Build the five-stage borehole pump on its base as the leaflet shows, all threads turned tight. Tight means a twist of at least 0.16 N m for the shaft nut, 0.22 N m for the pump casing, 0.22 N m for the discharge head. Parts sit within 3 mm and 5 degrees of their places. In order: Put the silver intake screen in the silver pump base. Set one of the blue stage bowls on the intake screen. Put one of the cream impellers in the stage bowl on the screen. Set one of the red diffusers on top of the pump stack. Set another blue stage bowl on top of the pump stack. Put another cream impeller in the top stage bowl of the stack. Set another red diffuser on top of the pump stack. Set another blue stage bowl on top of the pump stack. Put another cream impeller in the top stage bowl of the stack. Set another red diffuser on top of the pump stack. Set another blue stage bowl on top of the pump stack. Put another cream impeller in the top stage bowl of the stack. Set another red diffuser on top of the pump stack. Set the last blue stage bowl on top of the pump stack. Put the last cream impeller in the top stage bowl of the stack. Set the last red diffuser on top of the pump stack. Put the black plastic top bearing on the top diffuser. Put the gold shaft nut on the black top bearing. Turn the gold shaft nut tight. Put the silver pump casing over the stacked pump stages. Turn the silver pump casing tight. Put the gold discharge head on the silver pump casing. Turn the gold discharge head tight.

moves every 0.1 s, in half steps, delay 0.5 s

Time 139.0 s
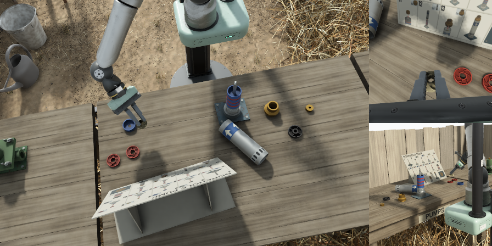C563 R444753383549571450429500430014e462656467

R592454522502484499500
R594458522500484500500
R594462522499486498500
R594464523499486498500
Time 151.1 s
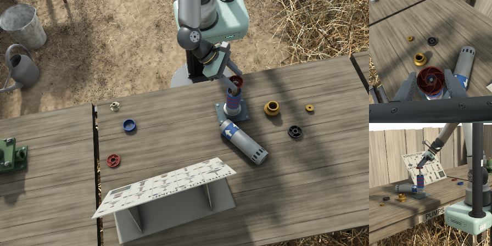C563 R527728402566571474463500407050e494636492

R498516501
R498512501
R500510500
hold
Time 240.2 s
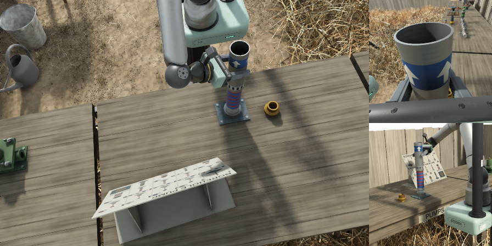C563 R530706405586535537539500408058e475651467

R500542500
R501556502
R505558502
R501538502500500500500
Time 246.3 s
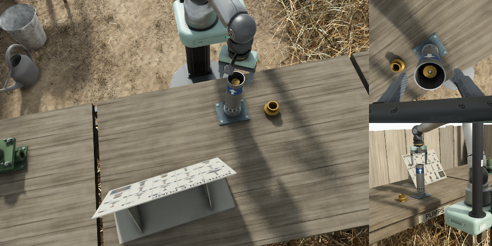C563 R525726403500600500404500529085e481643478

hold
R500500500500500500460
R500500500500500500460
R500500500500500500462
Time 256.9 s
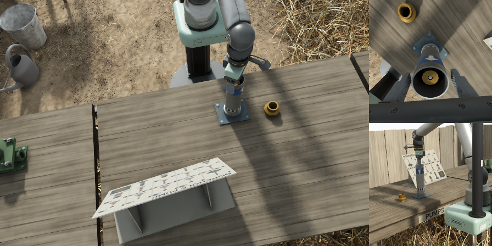C563 R525730403500600500454500411072e503639485

R500500500500400500500
R500500500500396500500
R500500500500396500500
R500500500500398500500
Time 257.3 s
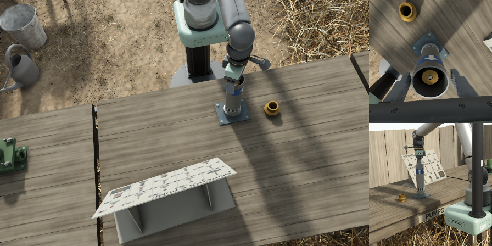C563 R525730403500600500468500405072e503639485

R500500500501398502500e484502494
R500500500501396502500
R500500500500396500500
R502500499502396499500
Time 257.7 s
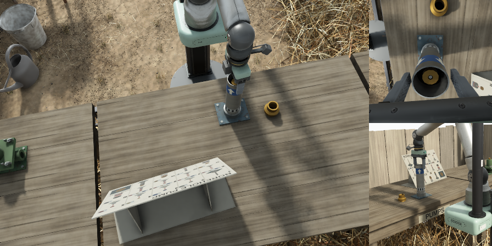C563 R525730403500600500543500410072e501639484

R500500500502398499500
R499500498500398500500
R500500500500396500500
R500500500500396500500
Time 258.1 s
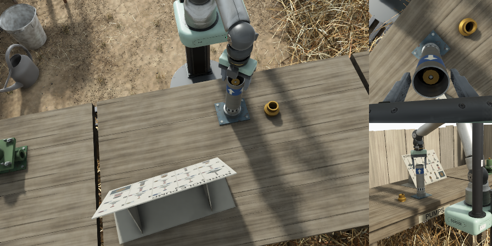C563 R525730403500600500594500466072e498639483

R498500501500396500500
R501500502500398500500e478504494
R500502500500398500500
R497500499500396500500
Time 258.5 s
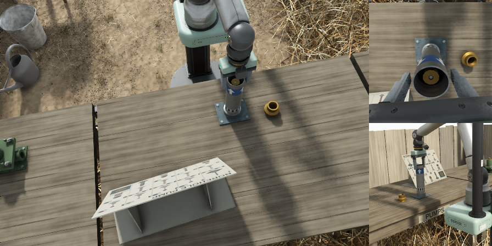C563 R525730403500600500590500543072e495640482

R500500500500396500500
R502500499500398500500
R500500500500398500500
R500500500500396500500
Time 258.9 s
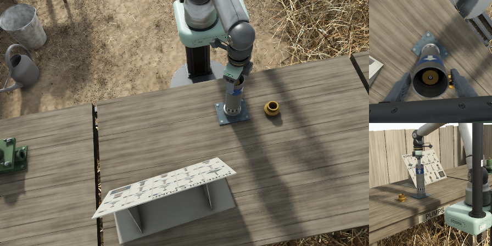C563 R525730403500600500534500594072e491640481

R500500500500396500500e471510488
R500500500500404500500
R500500500500442500500
R501500502500480500500
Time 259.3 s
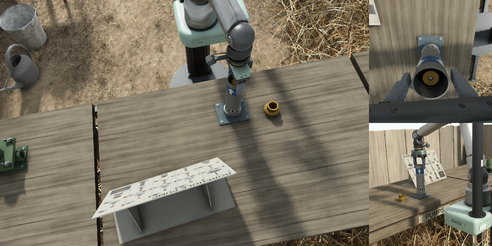C563 R525730403500600500458500591072e487642480

R500500500
hold
R500500500500500500470
hold
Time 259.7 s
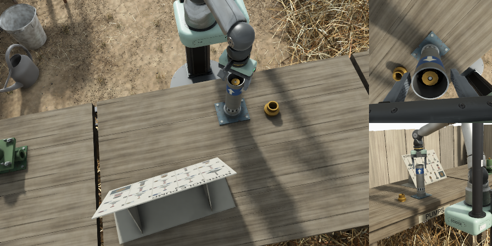C563 R525730403500600500412500547072e482643478

hold
hold
R500500500500508500500
R500500500500546500500
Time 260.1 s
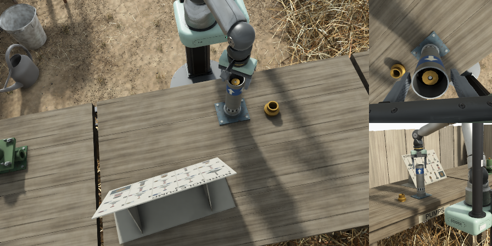C563 R525730403500600500411500545064e482643478

R500500500500584500500
R500500500500602500500
R500500500500606500500
R500500500500606500500
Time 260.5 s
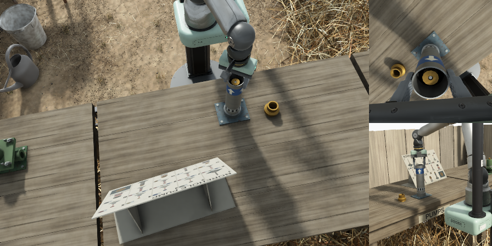C563 R525730403500600500412500547058e482643478

R500500500500606500500
R500500500500606500500
R500500500500604500500
R500500500500604500500
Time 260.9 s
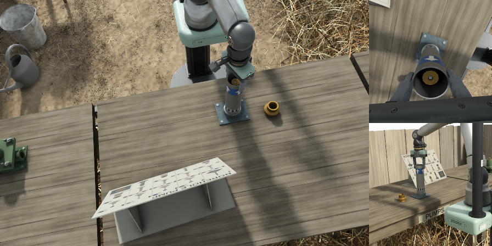C563 R525730403500600500464500593058e488641480

R499500498500606500500
R499500498500606500500
R499500498500606500500
R499500498500606500500e507498501
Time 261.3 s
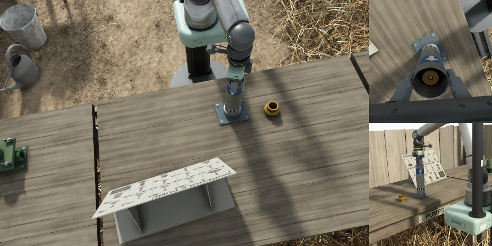C563 R525730403500600500542500591058e493640481

R499500498500606500500
R499500498500606500500
R499500498500606500500
R499500498500606500500
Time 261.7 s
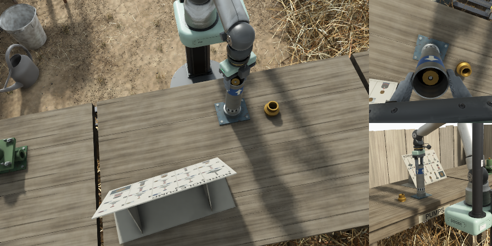C563 R525730403500600500594500533058e496640483

R499500498500606500500
R497500499500606500500
R497500499500604500500
R497500499500606500500
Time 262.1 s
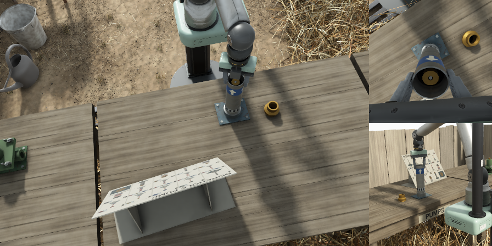C563 R525730403500600500589500455058e499639483

R497500499500606500500
R497500499500606500500
R497500499500598500500
R498500501500560500500
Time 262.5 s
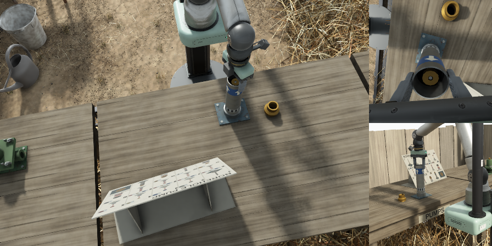C563 R525730403500600500530500405058e502639484

R498500501500522500500
hold
hold
R498500501500498500514
